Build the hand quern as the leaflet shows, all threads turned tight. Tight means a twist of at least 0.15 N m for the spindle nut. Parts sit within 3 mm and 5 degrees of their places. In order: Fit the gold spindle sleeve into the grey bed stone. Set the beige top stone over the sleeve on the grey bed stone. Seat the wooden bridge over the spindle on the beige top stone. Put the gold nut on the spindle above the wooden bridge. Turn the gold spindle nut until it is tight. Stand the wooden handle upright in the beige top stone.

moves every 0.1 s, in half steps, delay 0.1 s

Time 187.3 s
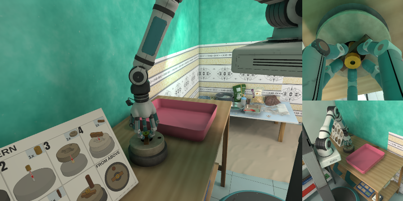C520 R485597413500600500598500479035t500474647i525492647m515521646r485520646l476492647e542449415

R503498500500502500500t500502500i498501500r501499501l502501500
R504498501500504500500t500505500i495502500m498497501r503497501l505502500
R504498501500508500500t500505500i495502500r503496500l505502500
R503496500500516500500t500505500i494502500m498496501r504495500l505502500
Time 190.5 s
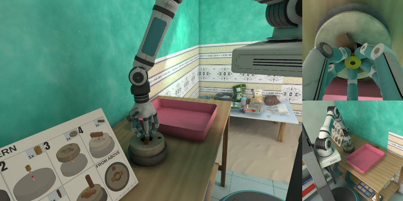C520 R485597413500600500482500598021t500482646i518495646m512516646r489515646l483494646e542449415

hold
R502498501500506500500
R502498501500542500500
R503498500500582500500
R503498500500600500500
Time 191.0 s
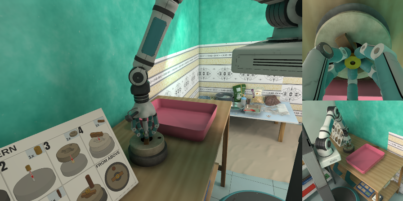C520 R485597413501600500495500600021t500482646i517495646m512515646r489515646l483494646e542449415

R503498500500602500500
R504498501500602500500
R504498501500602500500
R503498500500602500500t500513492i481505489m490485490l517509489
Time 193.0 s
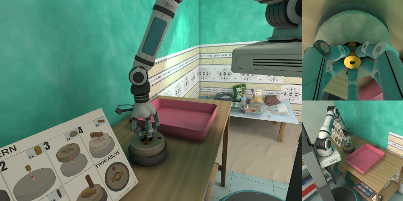C520 R486597413500600500559500581030t500477646i522493646m515518646r487518646l478493646e542449414

R503496500499394502500t500499501m500502501r498502501l498499501
R503496500499394502500t500498501l498499501
R502496501500396500500i501500501
R502498501500396500500
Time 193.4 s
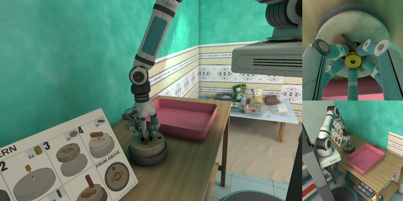C520 R486596413500600500483500599034t500475646i524492646m515520646r485520646l476493646e542448415

R503498500500394500500m500501500
R503498500500394500500
R503496500500396500500
R502498501500396500500r500501500
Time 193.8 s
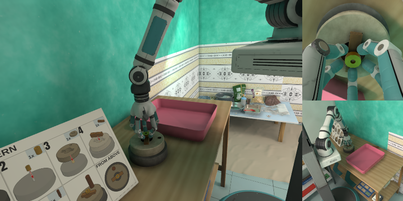C520 R486596413500600500418500557035t500474647i525492647m515521646r485520646l476493646e542448415

R502498501500396500500
R503498500500396500500
R503496500500394500500
R503496500500394500500
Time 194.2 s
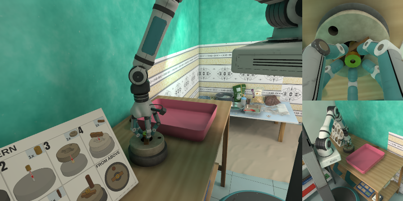C520 R485596413500600500402500481036t500474647i525492647m515521646r485521646l476492646e542448415

R503498500500396500500
R503498500500396500500
R503498500500396500500
R503498500500394500500
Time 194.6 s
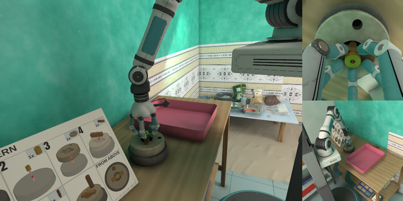C520 R485596413501600500437500422036t500474647i525492647m515521646r485521646l476492646e542448414

R503498500500394500500
R503498500500396500500
R504498501500396500500
R504498501500396500500
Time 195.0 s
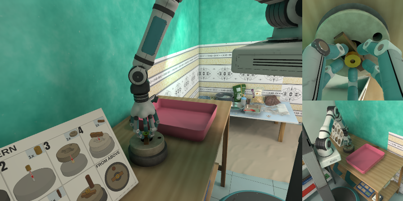C520 R485596413501600500521500402036t500474647i525492647m515521646r485521646l476492646e542448414

R502498501499396502500
R502500501499394502500
R503500500500394500500
R503500500500402500500
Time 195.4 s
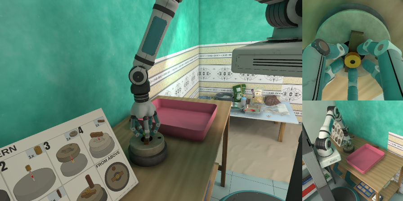C520 R486597413500600500585500447036t500474647i525492647m515521646r485521646l476492646e542449414

R503498500500440500500
R503498500500480500500
R503498500
hold
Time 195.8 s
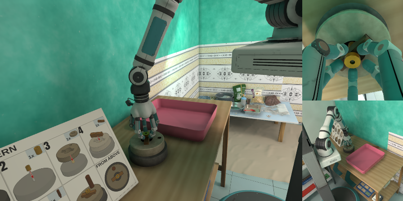C520 R485597413500600500598500481036t500474647i525492647m515521646r485521646l476492646e542449414

Rt500502500i498500500m499499500r500499500l501500500
R503498500500502500500t500505500i495501500m497496500r502496500l504501500
R503498500500504500500t500505500
R503498500502508501500t500505500i495502500m497496500r503496500l504501500
R503498500502516501500t500505500i495502500m497496500r503496500l504501500
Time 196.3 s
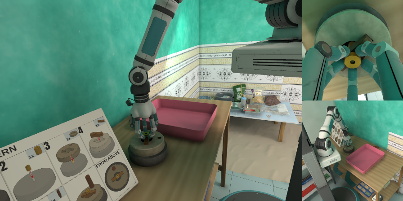C520 R485597413500600501597500478027t500479647i520493647m512517647r487518647l479493646e542449414

R503498500499536502500i498501500r503496500l504501500
R503498502499558502500t500504497i493503496m497495497r503496497l505502497
R504498501500580500500t500508495i487505492m492490493r507491493l512503493
R503498500500596500500t500513492i482506488m489485489r510486489l518505489
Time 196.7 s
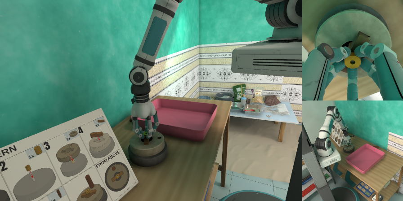C520 R485597413500600500580500440022t500481646i518494646m511515646r488515646l481494646e542449414

R503496500500604500500i482506489m489485489r511486490l519505489
R503496500500604500500t500514493i481506489m488485489r511486490l519505489
R503496500500604500500
R503496500500606500500
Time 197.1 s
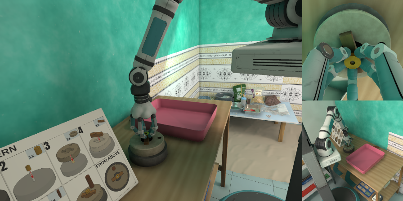C520 R485597413500600500514500401021t500482646i518494646m511515646r489515645l481495646e542449414

R503496500500606500500t500513492
R503496500502604501500
R503496500502604501500
R503496500499604502500
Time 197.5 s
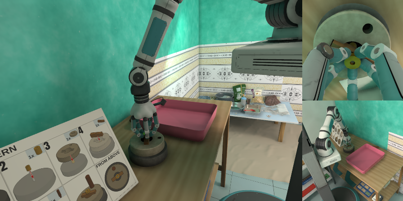C520 R485597413500600501439501421021t500482646i518495646m511515646r489515645l481495646e542449414

R502496501499606502500
R502496501500606500500
R503496500500604500500
R503496500500604500500i481504489m488486489l519504489
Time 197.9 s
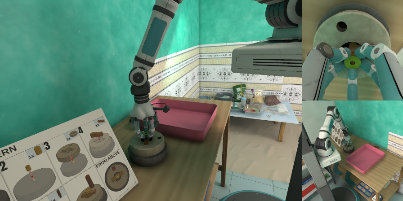C520 R485597413500600500402501478021t500482646i518495646m511515646r489515645l482495646e542449414

R503496500500604500500
R503496500500606503500
R504496501500606503500
R504496501500604500500
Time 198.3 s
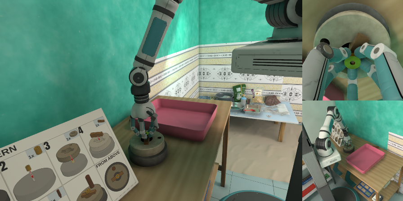C520 R485597413500600500416500555021t500482646i518494646m511515646r489515645l482495646e542449414

R503496500500604500500
R503496500500606500500
R504496501500606500500
R504496501500604500500m487486489l520503488
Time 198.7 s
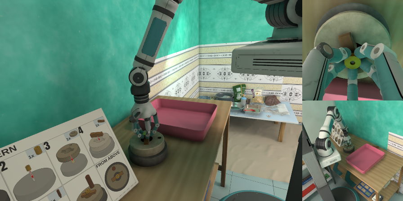C520 R485597413500600500490500600021t500482646i518494646m511515646r489515645l482495646e542449414

R504496501502604501500
R503496500502600501500
R503496500499576502500
R503496500499548502500
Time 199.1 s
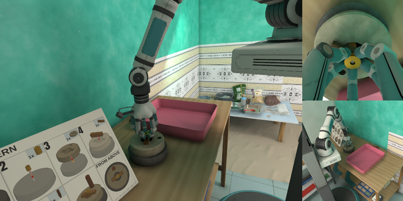C520 R485597413500600500557500582021t500482646i518494646m511515646r489515645l482494646e542449414

R503496500500536500500t500511494i483503490m488489491r509490492l516503490
R503496500500534500500t500509496i486502493m490492494r507492495l514502493
R503496500500534500500m490491493
R503496500500534500500
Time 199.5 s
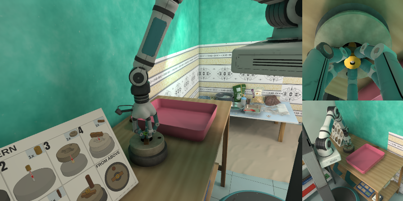C520 R485597413500600500577500564021t500482646i518494646m511515646r489515646l481494646e542449414

R503496500500534500500t500509495
R503496500500534500500
R503496500500534500500
R503496500500532500500
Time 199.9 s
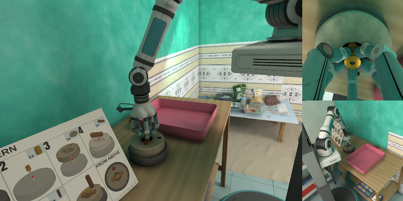C520 R485597413500600500591500542021t500482646i518494646m511515646r489515646l481494646e542449414

R503496500500532500500
R503496500502534501500
R503496500502522501500
R503496500500508500500
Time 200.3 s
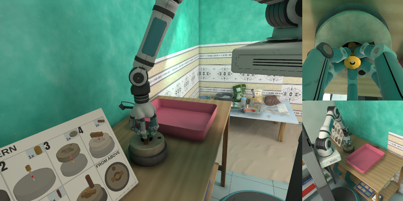C520 R485597413500600501598500521021t500482646i518494646m511515646r489515646l481494646e542449414

Ri486502492l514503492
hold
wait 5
R503494500500498500500t500506497i491501496m494494496r505495497l509502496
R503494500500496500500t500501499i498500499m499499499r501499499l502500499
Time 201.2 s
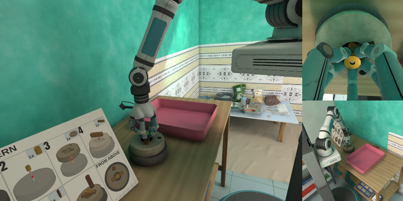C520 R485597413500600500598500521021t500482646i518494646m511515646r489515646l481494646e542449414

R503494500500492500500t500499500i501500500m500501500r500501500l499500500
R503494500499484502500r500501500
R503494500499464502500t500499500m500500499r500501500l499500500
R504496501500442500500i500499500m501500500r499501500
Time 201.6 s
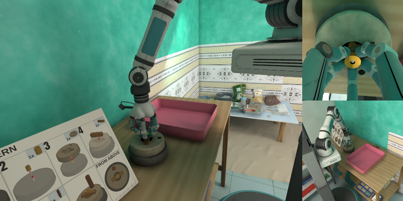C520 R485597413500600500596500528025t500480646i520494647m512517646r488516646l480494646e542449414

R503496500500422500500t500496500i503498500m503503500r498503500l496499500
R503494500500410500500t500496499i504498499r498503499l497499500
R503494500500404500500i503499500l498499500
R503496500500402500500t500498500r499501500l499499500
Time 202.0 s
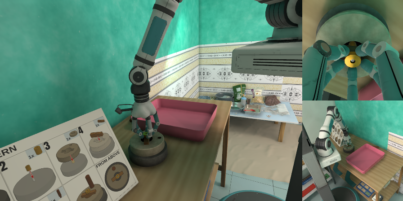C520 R486596413500600500560500580031t500476646i523492646m514519646r486519646l477493646e542448414

R502498501500402500500i501500500m501501500r499501501l499499500
R502498501500402500500t500499501i501500500
R503498500500402500500m501501500r500501500l499500500
R503498500500402500500r500501500
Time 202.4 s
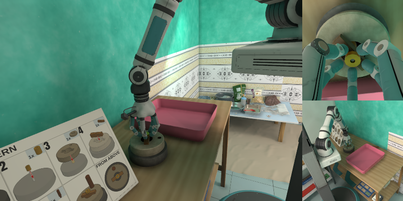C520 R485596413500600500490500599035t500474646i524492646m515520646r485520646l476492646e542448414

R503496500500402500500
R503496500499402502500
R504498501499402502500
R503498502500402500500
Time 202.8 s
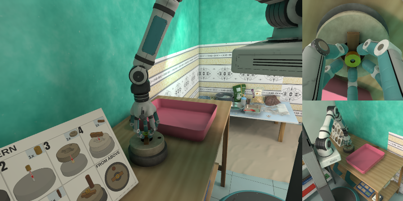C520 R486596413499600500425500566036t500474647i524492646m515521646r485521646l476492646e542448415

R502498501500402500500
R501500498500402500500
R503502500502402501500
R503502500502408501500
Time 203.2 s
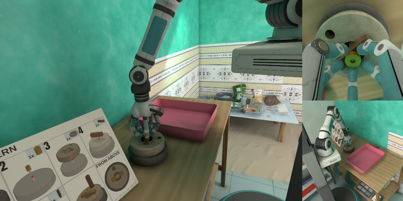C520 R486596413500600499400500507036t500474647i524492646m515521646r485521646l476492646e542448415

R503500500500442500500
hold
hold
hold
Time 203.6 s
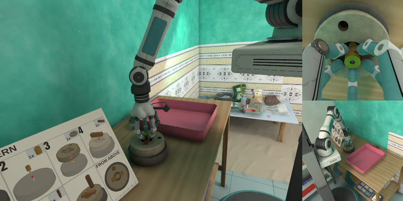C520 R485597413500600500407500464036t500474647i524492646m515521646r485521646l476492646e542449415

hold
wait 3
R503498500500502500500t500504500i497501500m498498500r502498500l502501500
R503498500500504500500t500505500i496501500m498497500r502497500l504501500
R502498501500508500500t500505500m498497500r502497500
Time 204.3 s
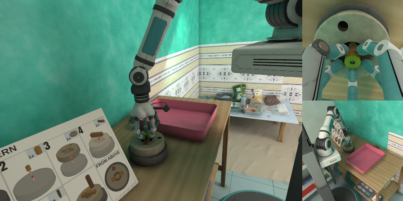C520 R486597413500600500406500465031t500477647i522493646m514520646r486520646l477493646e542449415

R503498502500516500500t500505500i496502500m498497500r502496500l504501500
R504498501500536500500t500504500i496502500m497497500r502497500l504501500
R503498500499558502500i496502500m497497500r503497500
R501498498499578502500i498501499m499499499r501499499l501500499
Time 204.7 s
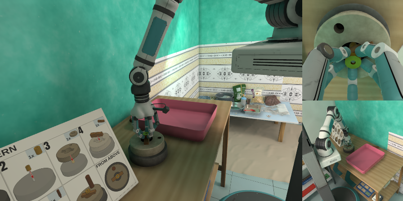C520 R486597413500600500401500485025t500481647i520494647m513517647r488517647l480493647e542449415

R503498500500590500500t500507496i492503495m495493495r505493495l508503495
R502498501500596500500t500512493i484505491m490487491r509487491l516505491
R502498501500598500500t500515491i480506488m487484488r511483488l519506488
R502496501500600500500r511484489l518506489
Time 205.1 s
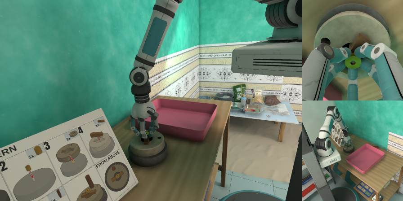C520 R486597413500600500419500559021t500483646i518494646m512515646r489515645l483494645e542449415

R502496501500600500500
R502496501500598500500m487486489l517507490
R502494501499594502500r510484490
R502494501499572502500
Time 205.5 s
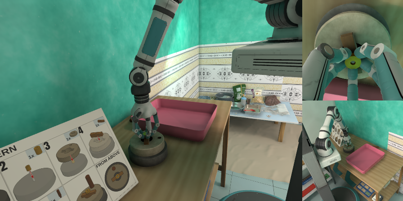C520 R486597413500600500480500598021t500483646i518494646m512515645r489515645l483494645e542449414

R503496502500546500500
R503496502500534500500
R503498500500492500500
hold
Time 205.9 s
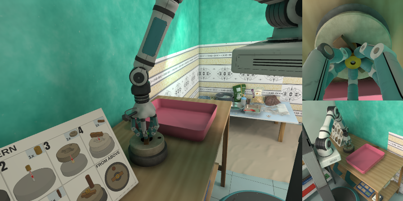C520 R485597413500600500503500600021t500483646i517494646m513515645r490515645l483494645e542449415

hold
hold
hold
R504498501500538500500
R504498501500578500500
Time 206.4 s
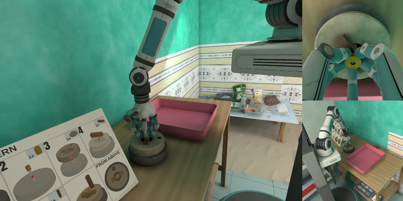C520 R485597413500600500498500600021t500483646i518495646m512515645r489515645l483494645e542449414

R503498500500592500500m485487489
R503498500499594502500
R503498502499596502500m483489489r507482489l517503490
R503498502498592499500i482509488m481490489r505481489l517501490
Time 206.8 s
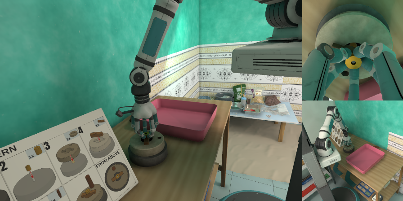C520 R485597413499600500569501572022t500482646i516491645m515513645r493518645l482498645e542449415

R504498501498568499500i485511490r503480490l518498491
R504496498500544500500i488515490m482491490r501479490l519495490
R504496498500534500500i489518491r498478491l520492491
R503498500500498500500i490519490r497477490l520491490
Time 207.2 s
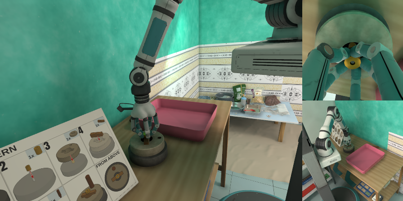C520 R485597413499600499592501540020t500482646i513488645m513513645r495518645l482500645e542449415

Ri490520491m483492491r496476490l521490490
Ri490521491
hold
hold
Rt501514492i488515490m489490492r501479490l519500490
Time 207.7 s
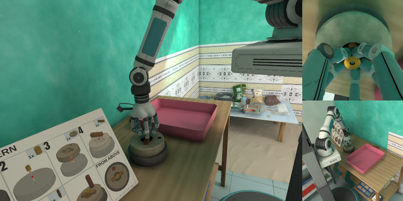C520 R485597413499600499588501547020t500482646i515491645m511514645r493518645l482495646e542449415

Rt500506497i494505496m494496497r502492496l509499496
Rt500499500i500499500m500499500r500499500l500501500
Rm500501500r499500500l500499500
Rt500499500i501501500r498500500l499499500
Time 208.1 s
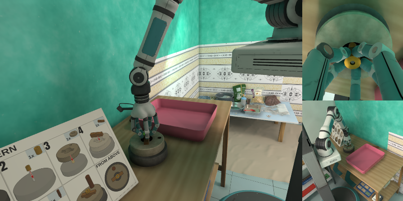C520 R485597413499600499589501546024t500480646i516489646m513515646r494519645l480495646e542449415

Ri501501500r498500500
Rt500499500i502501500m500502500r498501500l498499500
Rt500493500i507500500m503505500r494504500l495497500
Rt500489499i512500499m506510500r490507500l491496500
Rt500491500i511500500m505509501r491505501l493497501
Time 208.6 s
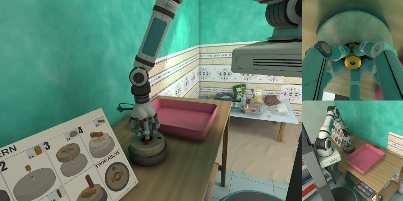C520 R485598413500600499589501546035t500474646i522490646m515520645r488523645l476492646e542449415

Rt500496500i506500501m503505501r494502501
hold
hold
Rm500500501l498499500
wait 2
R503488500
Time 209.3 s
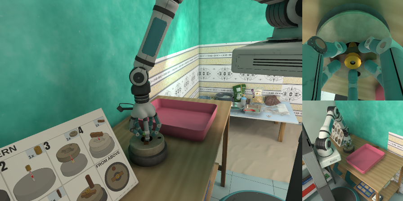C520 R485597413500600499589501546044t500470646i529490647m517524646r482525646l471490646e542449415

R503476500l501500500
R502456501l501500500
R502444504
R503452502
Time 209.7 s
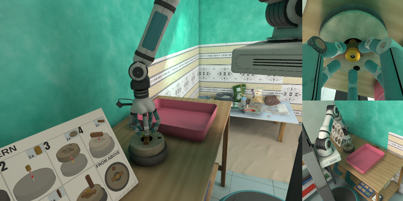C520 R485591413499600499589501546044t500470646i529490647m518525647r482525646l471490646e544445415

R502468501
R502484501
hold
hold
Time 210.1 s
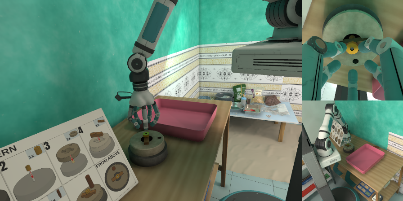C520 R485585414499600499589501546044t500470646i529490647m518525647r482525646l471490646e547440415

hold
Rt500493500i511497500m497495500r504493501l505502500
Ri518495504r508488495
Ri518495503r510486492
R503496500i518494502r510487491
Ri518494500r509487490
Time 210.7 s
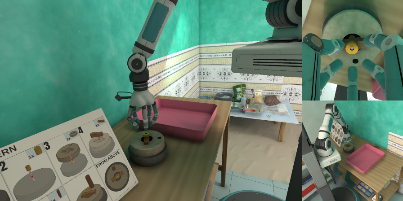C520 R485585414499600499589501546036t500463646i545485650m515520647r491513641l476492646e547440415

Ri518494499r509488489
Ri519494498r508489488
Ri518494497r508490488
Ri518494496r507490487
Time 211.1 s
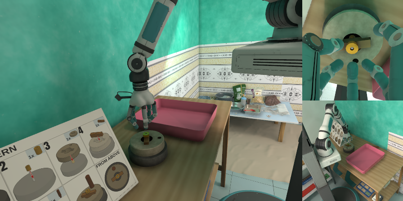C520 R485585414499600499589501546026t500463646i567478649m515520647r501499628l476492646e547440415

Ri518494495r506491487
Ri518494493r506492486
Ri518494492r505493486
R503496500i517495491r505494485
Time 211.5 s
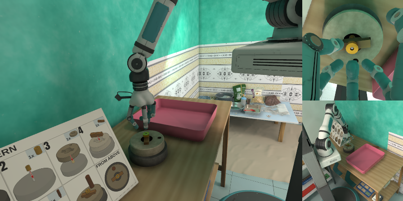C520 R485585414499600499589501546034t500463646i585472644m515520647r508489615l476492646e547440415

R502482501i515495491r503495486
R502462504500496503500i511497493r502497489
R502438511500486503500i508497495r501499491
R499422519503474502500i506498497r500500495
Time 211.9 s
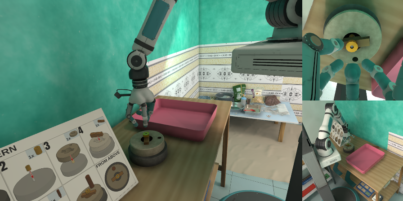C520 R485581414499600499588501547039t500463646i604466634m515520647r512483598l476492646e549438415

R496422529506450502500i505498497
R493432534507428500500i503499498
R492446536508418499500
R493458534508416499500i501500499
